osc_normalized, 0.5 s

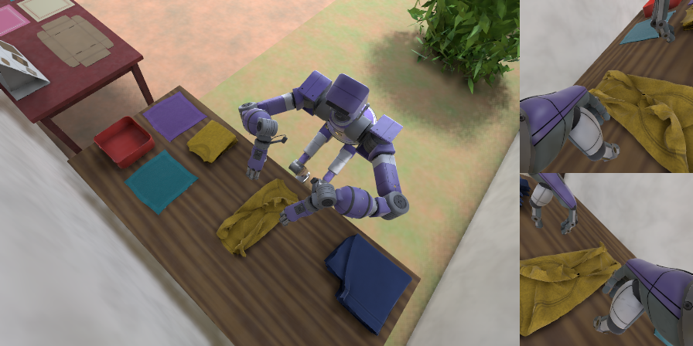R 550 -122 139, 0 0 -100, 94 34 0, 44, tips 15 18 124, 21 76 126, 4 76 125, -13 77 122. L 599 113 110, -1 0 -100, -88 47 1, 44, tips 15 -17 124, 21 -76 125, 4 -76 126, -12 -77 121. Base. Camera 981 196 1196, -36 -26 -89, -67 74 6

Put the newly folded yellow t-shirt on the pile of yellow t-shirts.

[0.000, 0.000, 0.000, 0.000, 0.000, 0.000, 0.09, 0.000, 0.000, 0.000, 0.000, 0.000, 0.000, 0.000, 0.000, 0.000, 0.000, 0.000, 0.000, -0.002, 0.001, -0.002, 0.000, 0.000, 0.000, 0.07, 0.000, 0.000, 0.000, 0.000, 0.000, 0.000, 0.000, 0.000, 0.000, 0.000, 0.000, 0.000, -0.127, 0.010, 0.000]
